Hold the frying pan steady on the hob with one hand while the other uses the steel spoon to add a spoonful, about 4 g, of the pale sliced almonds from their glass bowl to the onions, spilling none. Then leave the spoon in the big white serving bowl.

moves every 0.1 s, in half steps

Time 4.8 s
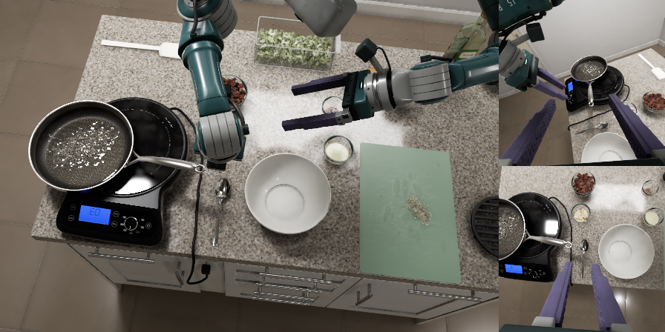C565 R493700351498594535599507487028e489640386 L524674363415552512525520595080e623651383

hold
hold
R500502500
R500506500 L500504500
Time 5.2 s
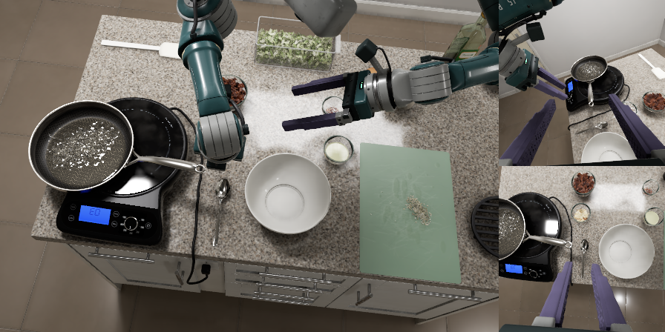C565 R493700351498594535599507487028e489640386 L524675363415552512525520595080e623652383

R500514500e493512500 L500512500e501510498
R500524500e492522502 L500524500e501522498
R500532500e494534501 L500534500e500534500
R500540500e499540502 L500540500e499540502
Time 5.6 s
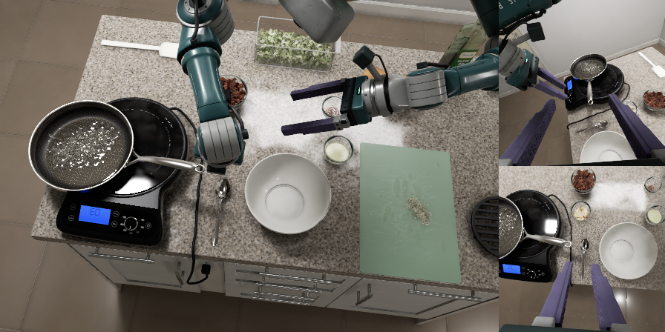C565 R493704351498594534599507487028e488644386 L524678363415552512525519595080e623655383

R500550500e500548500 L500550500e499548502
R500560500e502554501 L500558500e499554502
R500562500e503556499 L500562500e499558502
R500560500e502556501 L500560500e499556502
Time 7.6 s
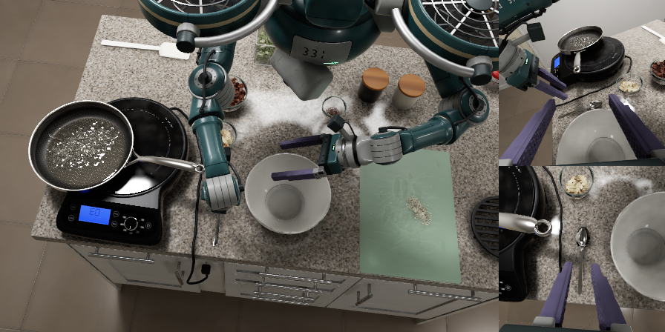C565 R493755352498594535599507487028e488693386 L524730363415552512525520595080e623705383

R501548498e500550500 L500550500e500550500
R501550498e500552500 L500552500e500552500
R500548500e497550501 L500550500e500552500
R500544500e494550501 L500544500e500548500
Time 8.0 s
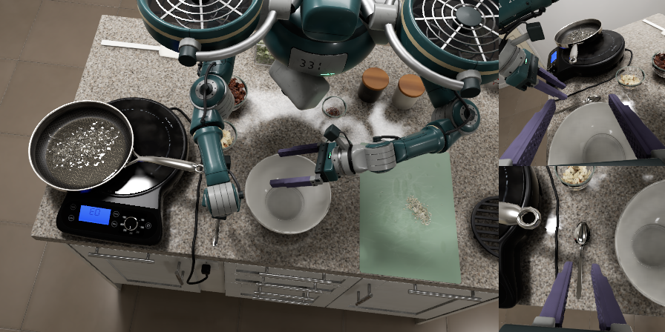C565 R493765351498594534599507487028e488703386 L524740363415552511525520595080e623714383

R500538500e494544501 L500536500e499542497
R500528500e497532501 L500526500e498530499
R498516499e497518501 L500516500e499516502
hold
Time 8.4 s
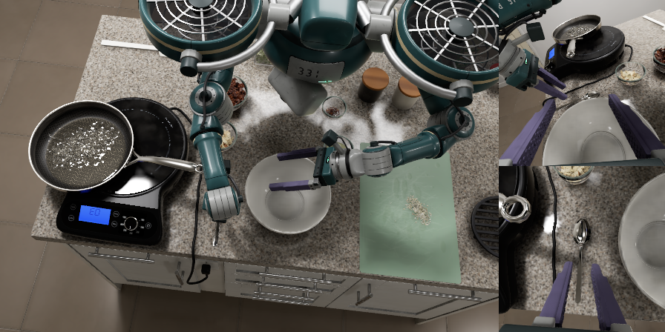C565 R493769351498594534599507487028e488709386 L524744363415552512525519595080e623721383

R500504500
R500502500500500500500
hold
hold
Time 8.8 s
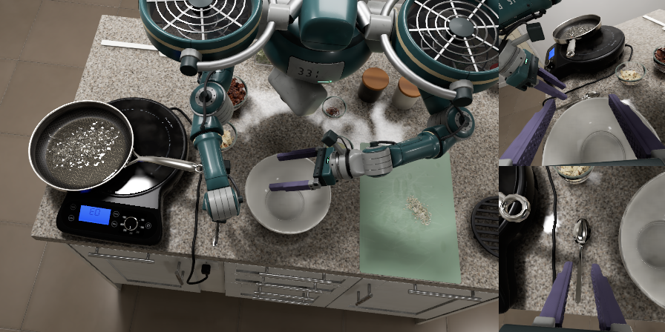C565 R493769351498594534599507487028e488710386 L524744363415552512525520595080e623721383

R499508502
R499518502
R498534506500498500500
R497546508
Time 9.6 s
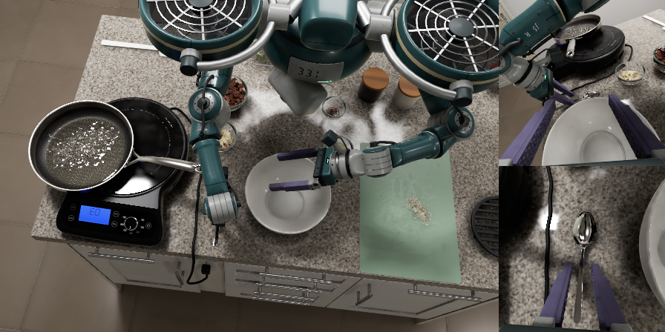C565 R492785354497594533599507490028e486717388 L524744363415552512525520595080e623721383

R501534503498498499500
R499522502
R498512499
hold
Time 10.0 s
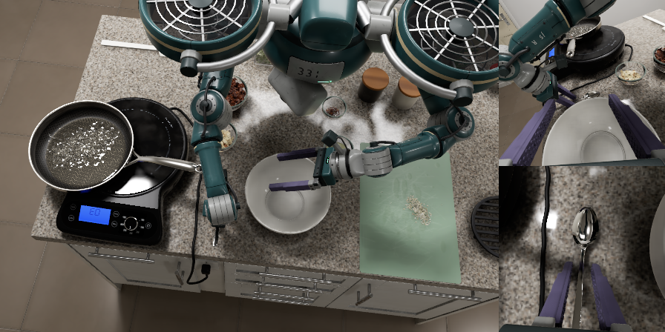C565 R492789354497594533599507490028e487719388 L524744363415552512525520595080e623721383

R500504500
hold
hold
hold
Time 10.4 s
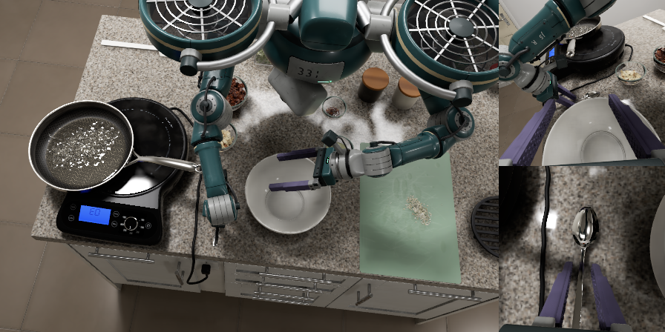C565 R492789354497594533599506490028e487719388 L524744363415552512525520595080e623721383

R500504500500500500472
hold
hold
hold
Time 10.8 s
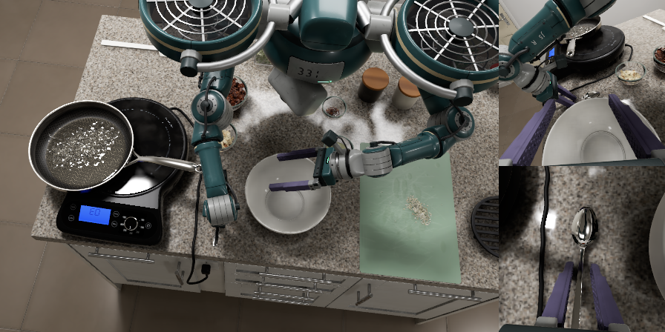C565 R492789354498594533599505491020e488719388 L524744363415552512525520595080e623721383

hold
R494504501
R496504502501500503500
hold
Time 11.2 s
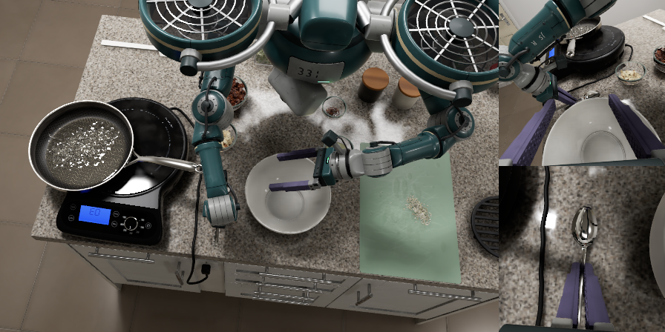C565 R492789354497594533599506490006e488719388 L524744363415552512525520595080e623721383

hold
hold
R499504502500500500512
hold
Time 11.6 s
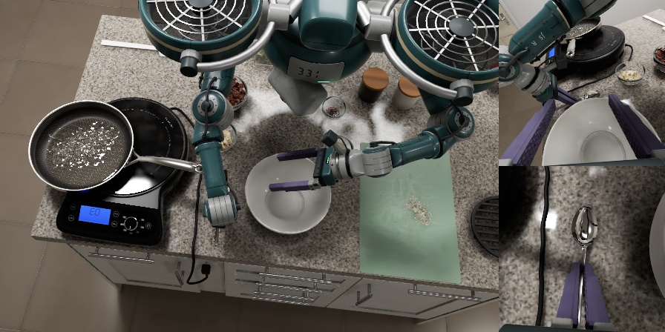C565 R492789354497594533599506490006e488719388 L524744363415552512525520595080e623721383

hold
hold
hold
R506504502500500500500
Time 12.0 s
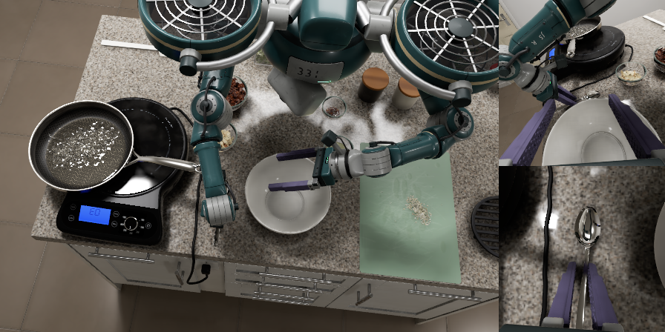C565 R491789354497594533599507490017e488719388 L524744363415552512525520595080e623721383

R509504501499500497500
R509504501499500494500
R506502502499500490500
R506502502499500490500
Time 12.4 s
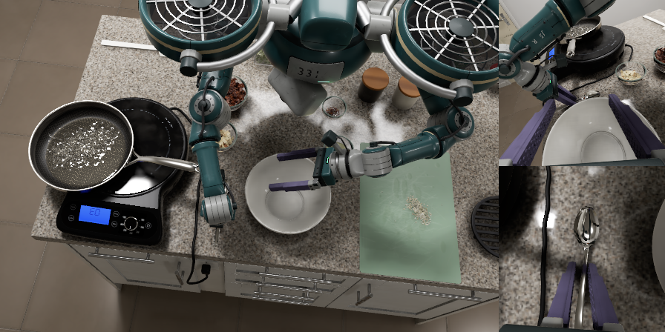C565 R491789354500595532599503490018e487719388 L524744363415552512525520595080e623721383

R503500502501500491500
hold
hold
R500500500
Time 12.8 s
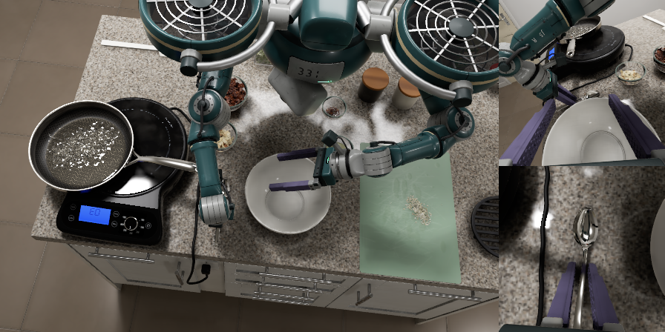C565 R492789354503594533600501490018e486719388 L524744363415552512525520595080e623721383

hold
R500500500500500500482
hold
hold
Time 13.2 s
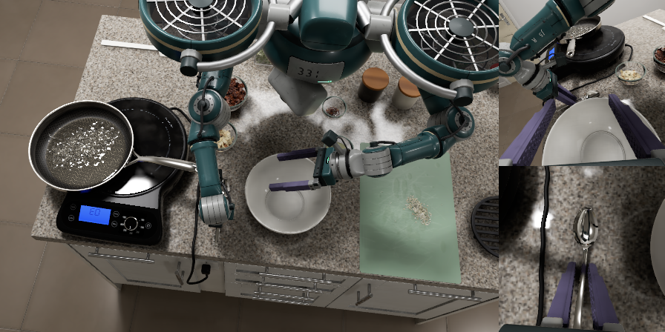C565 R492789354503594533600501490018e486719388 L524744363415552512525520595080e623721383

hold
hold
hold
hold
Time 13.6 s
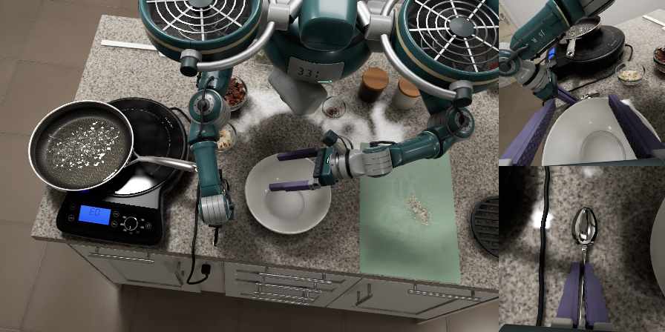C565 R492789354503594533600501490006e486719388 L524744363415552512525520595080e623721383

hold
hold
hold
R500496500 L500496500
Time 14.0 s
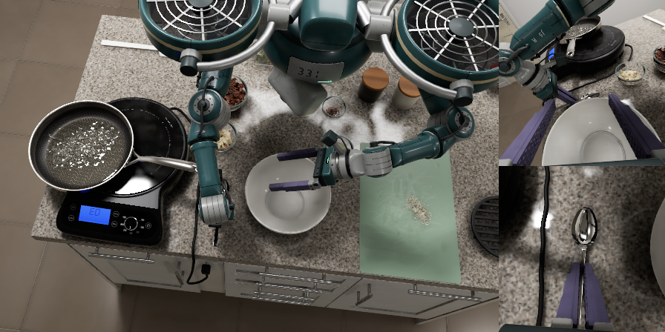C565 R492789354503594533600501490006e486719388 L524744363415552512525520595080e623721383

R500484500e496486502 L500484500e500484500
R500466500e493470503 L500466500e500468500
R500450500e491456504 L501448498e498454499
R500448500e492454502 L500448500e498452499
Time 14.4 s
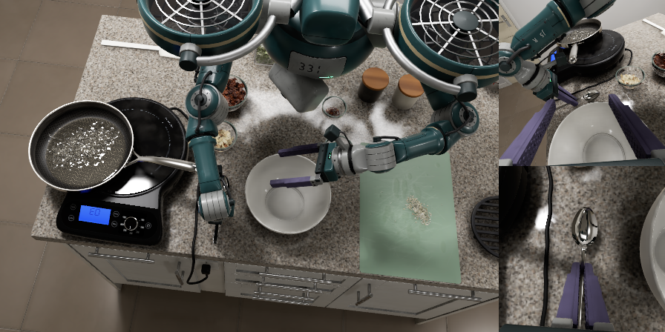C565 R492782354503594533600501490006e485715389 L524737363415552512525520595080e623716382

R500452500e494456501 L500452500e498456499
R500460500e499460502 L500460500e500460500
R499462502e500462500 L500462500e499462502
R500460500e502460501 L500462500e499460502
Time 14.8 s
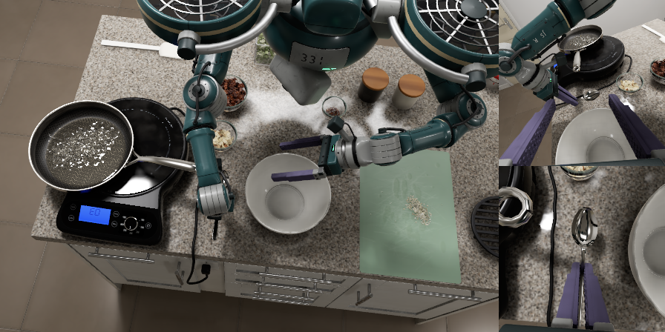C565 R491774354503594533600501490006e484707389 L524729363415552512525520595080e623708382

R500464500e504460500 L500464500e499460502
R500474500e510466499 L500474500e499466502
Re509478501
R500498500
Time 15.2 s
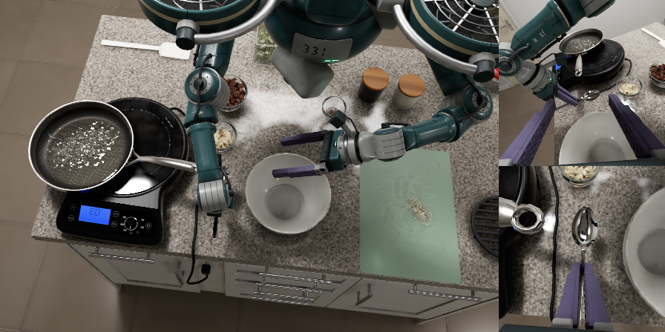C565 R491770354503594533600501490006e486700389 L524725363415552512525519595080e623702383

L500502500
hold
hold
R506492502 L500498500500500500476
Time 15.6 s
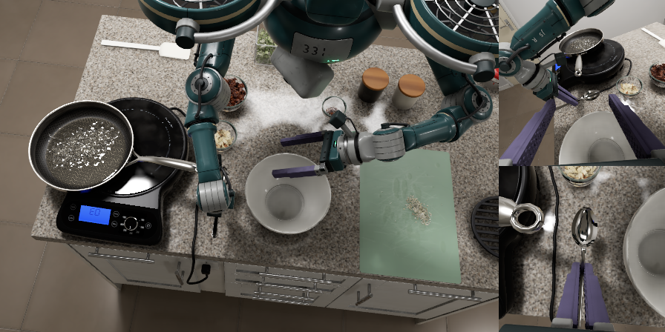C565 R491770354503594533600501490006e486700389 L524725363415552512525520595080e623702383

R514480504
R525464506
R532450509499502502500 L500500500
R533444512497506505500
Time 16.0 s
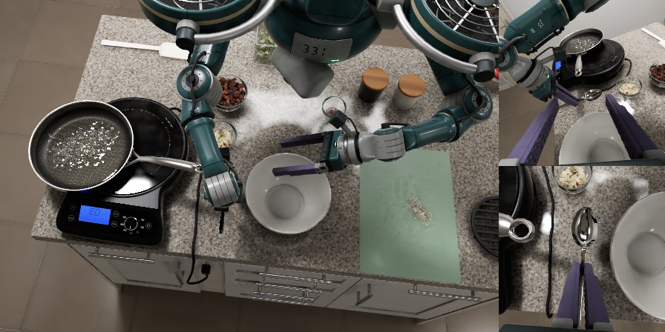C565 R496763356502595532599502490006e482699389 L524725363415552512525520595066e623702383

R525444516495512508500
R511454519494520513500
R500464519491526518500e461478513
R492472521489532521500e458468514
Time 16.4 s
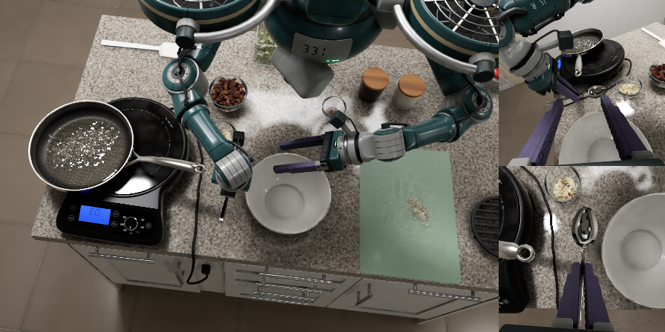C565 R498754359496596526597510476006e474697392 L524725363415552512525519595056e623702383

R486474522488534523500e461464513
R487474525488534523500e469468511
R487474525488534523500e475468510
R489474529488534523500e477466509
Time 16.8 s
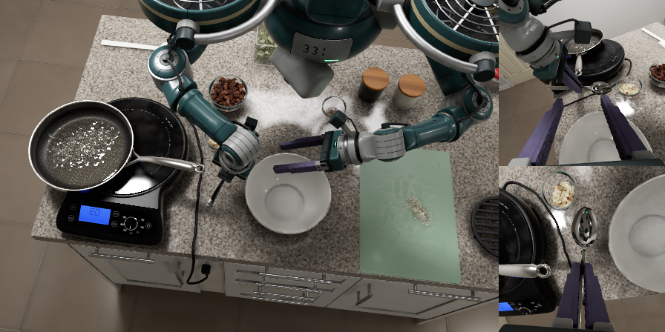C565 R496750363488597519588520457006e468690394 L524725363415552512525520595056e623702383

R489474529488534523500e485462505
R492474531489534524500e491466504
R492472531489534524500e496458500
R496472533488532523500e500456500 L494504501502500501500
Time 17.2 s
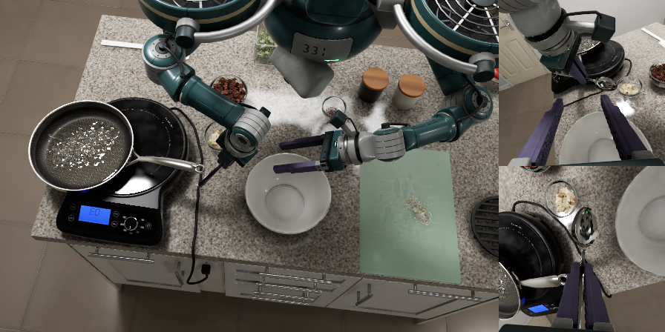C565 R494745369476596515572528437006e465683394 L524725363415552512525520595056e623701383

R496472533488532523500e503452499 L489506502504502500500
R499472535488534523500 L479510503508502503500
R502472534488534523500 L471516505511502502500
R504472535488534523500e513496491 L461520509514504504500
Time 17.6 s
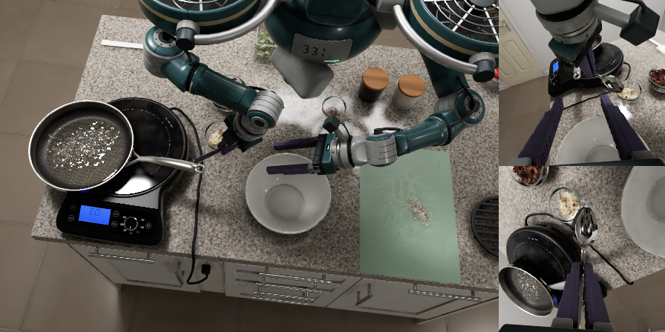C565 R493739376464592513550531419006e466676394 L520727363415550516526515595056e620704382

R502472537488534523500 L454524509516504505500
R503476540488534523500 L452524508516504508500
R502482542488534523500e516504489 L452524508515504507500
R495494544489536521500e509506494 L452524508513502506500
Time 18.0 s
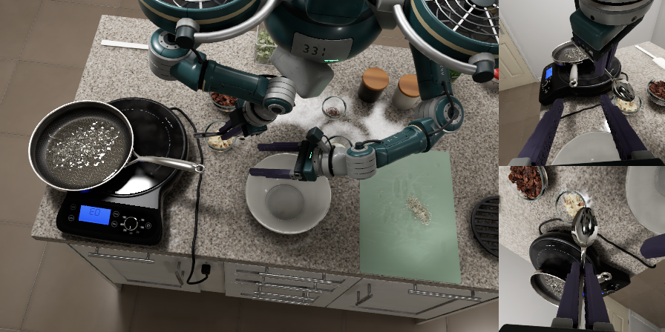C565 R494735383453587514526529408006e469676392 L511732365413543523529506596056e611708381

R486506548488536519500e497504501 L450524508510500504500
R474518552486536517500e488502507 L447522509502498501500
R467526555486536515500e480500513 L446520506497496498500
R466532557487538513500e476506515 L446520506489494495500
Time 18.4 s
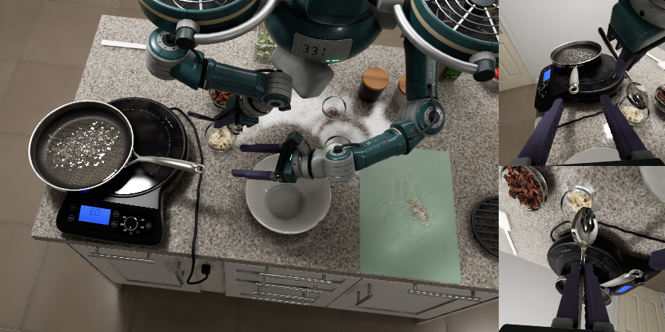C565 R489738392448583517503522403006e468676393 L502736366413542524528504596056e602710381

R469534556487538513500e477506514 L445520505486492496500
R471536557489538514500e481508511 L442518506483490496500
R472538556487538513500e486508510 L445518505483490496500
R473538557487538513500e486508510 L449516506484492495500
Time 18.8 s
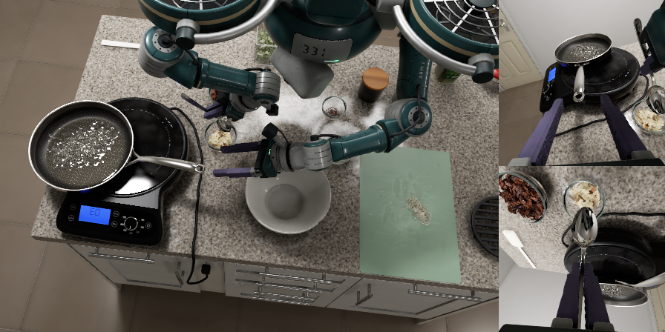C565 R483746404445580524474511404006e464678395 L490740367413547513522514596056e594710380

R475536555487536513500e490506508 L455512504486492496500
R479534548487534513500e492506505 L467510503490494496500
R483530541489530510500 L479506503494496498500
R490524531493522507500 L490502501496498500500
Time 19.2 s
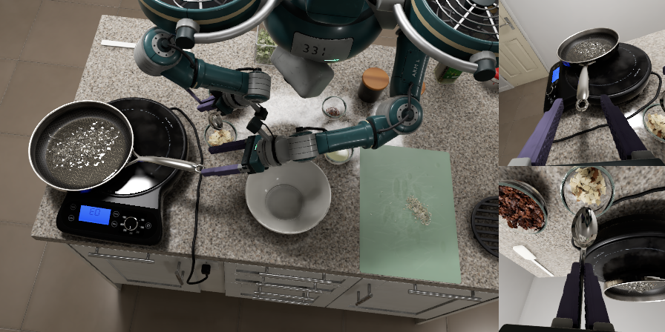C565 R479752413445578530454501411006e462679397 L484742367414550508520519596056e589708380

R493516522495514504500
hold
R499502502 L501500498
hold
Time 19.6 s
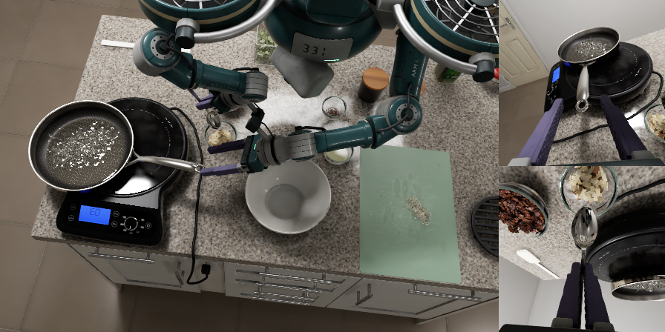C565 R478754415445578531450499413006e461681397 L484742368414550507519520596056e588708380

hold
hold
L496502500
L493506500
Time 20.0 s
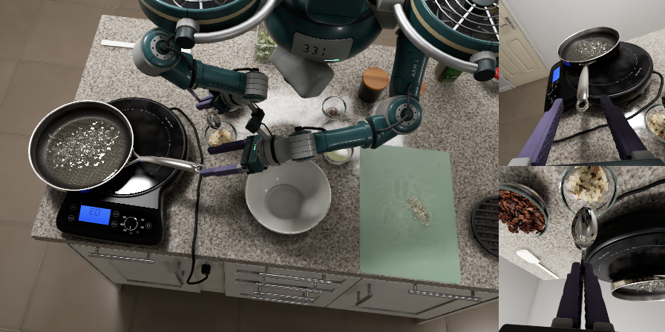C565 R478754415445578531450499413006e461681397 L483742367414550507519520596056e588708380

L485512502
L479516503
L472522503
L469524504
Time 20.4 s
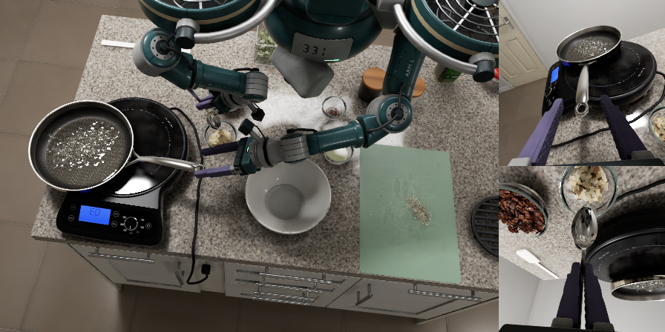C565 R478754415445578531450499413006e461681397 L479745368414550507520520596056e584709382

L466526505
L466526505
L467526503
L474522500
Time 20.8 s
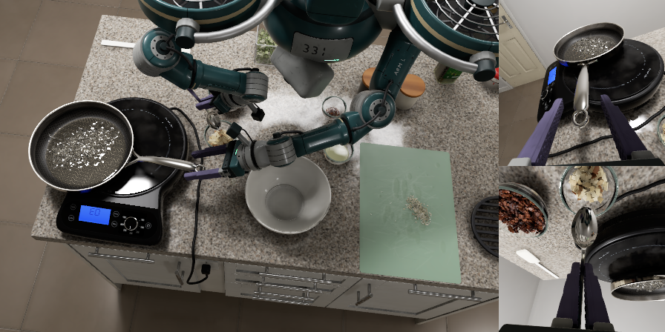C565 R478754415445578531450499413006e461681397 L473750368414550507520520596056e576711386

L481516500
L488510500
hold
hold
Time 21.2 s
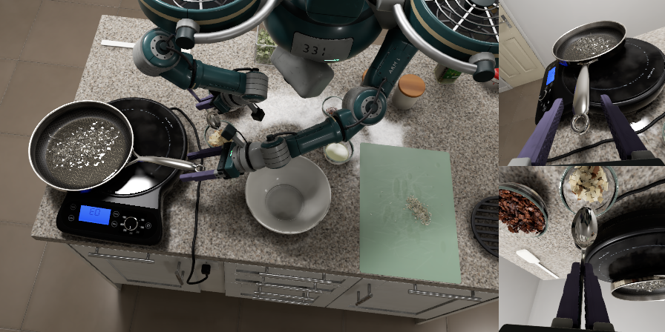C565 R478754415445578531450499413006e461681397 L471752368414550507519520596056e571711389

L500500500
L500500500501500498460
L500500500501500498460
L500500500500500500460
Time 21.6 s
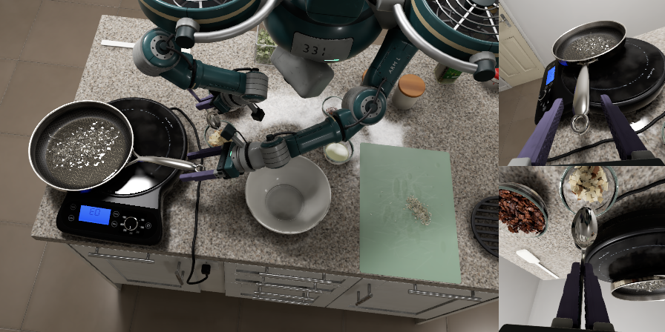C565 R478754415445578531450499413006e461681397 L471752369414550507520519596056e571711388

L500500500
L500500500500500500460
L500500500500500500460
L500500500500500500464
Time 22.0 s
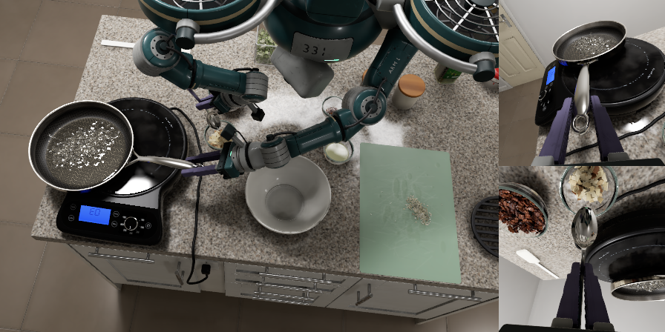C565 R478754415445578531450499413006e461681397 L471752368414550507520520596027e571711388

hold
hold
hold
hold
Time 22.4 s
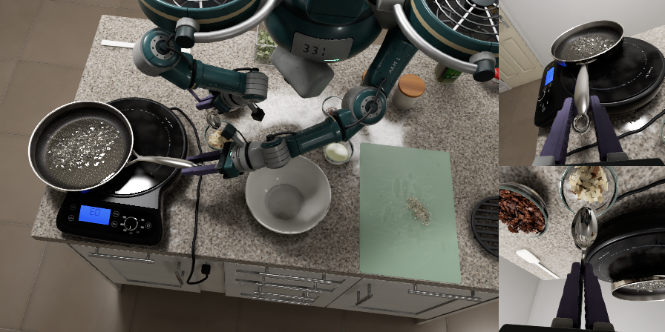C565 R478754415445578531450499413006e461681397 L471752369414551508521520596026e571711388

hold
hold
hold
L497500493
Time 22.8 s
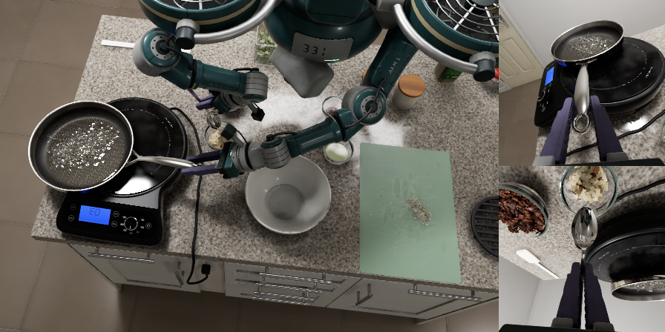C565 R478754415445578531450499413006e461681397 L471752369414551508521520596026e571711388

hold
hold
hold
R501514498503500507500
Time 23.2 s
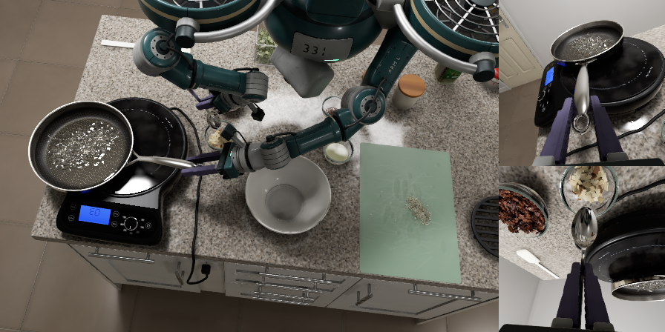C565 R478754415445578531450499413006e461681397 L471752369414551509522520596026e571711389

R501528498504502512500
R501542498506502513500
R498544499505500510500
R499542497
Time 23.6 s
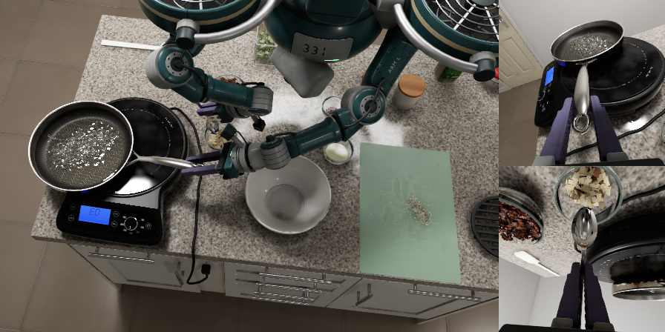C565 R478761415439571534450498414006e467688394 L471752369414551509522520596026e571711389

R501536498502500504500
R501532498501500503500
R501528498500500500500
R501526498495500492500
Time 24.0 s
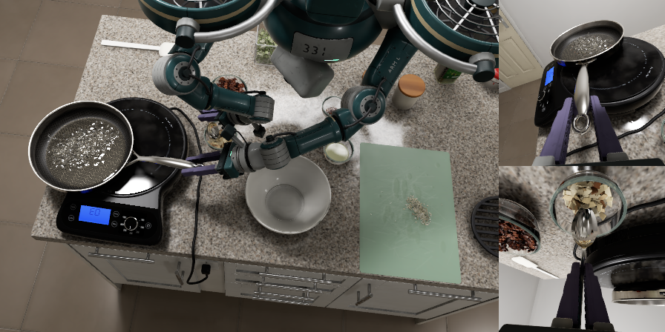C565 R478767414438571535450499414006e470692393 L471752369414551509522520596026e571711389

R504524498492500486500
R508520495487500480500
R513518491486500474500e462496526
R512518493483500470500e448500540
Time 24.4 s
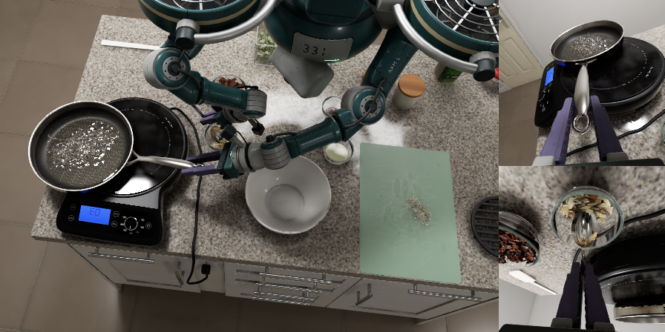C565 R479771414447580530450499414006e465692396 L471752369414551509522520596026e571711389

R508520495482500469500e438506556
R503520499480500468500e434506570
R497522501482500469500e431506582
R493522503481500467500e434502596
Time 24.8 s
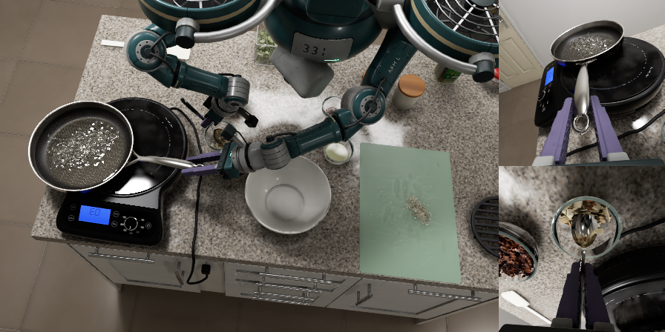C565 R480775413465592519449499414006e453693408 L471752369414551509522520596026e571711389

R492524505479500465500e440500609
R492520505478500467500e450494613
R493516503479498470500
R494512501479498473500
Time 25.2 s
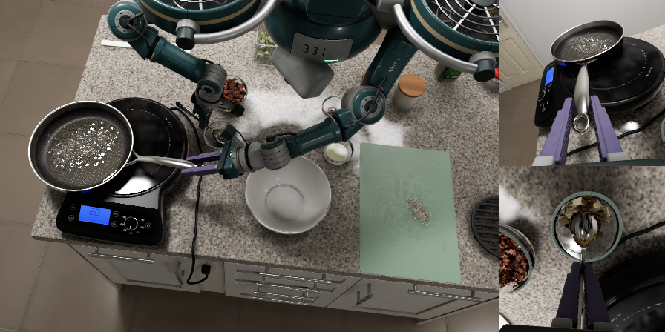C565 R479779414486599507449499414006e442692428 L471752369414551509522520596026e571711388

R497510501481498474500
R500508500480498475500
R498506499480498475500
R498504499481498478500
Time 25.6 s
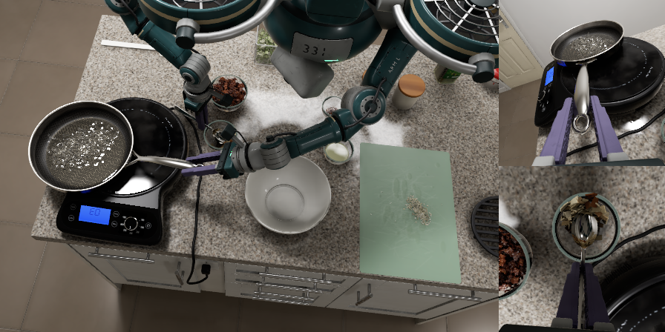C565 R478780414505600492450496413006e439688443 L471752369414551509522520596026e571711389

R497504501482500479500
R495504504483500478500
R488502507483500478500e505474548
R484498511487500480500e504472538
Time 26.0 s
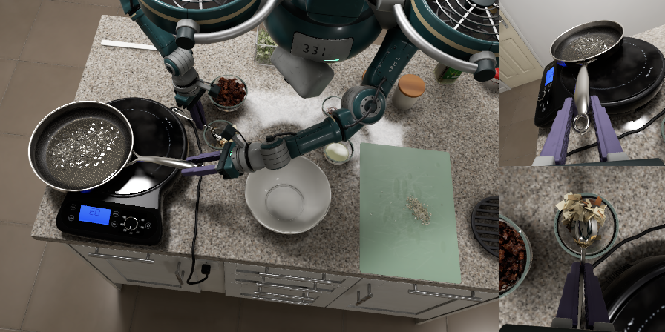C565 R477781415520596482450494414006e440684454 L471752369414551509522520596026e571711389

R482494510489500484500
R487490506490500482500
R494486501489500481500
R500488500490500482500
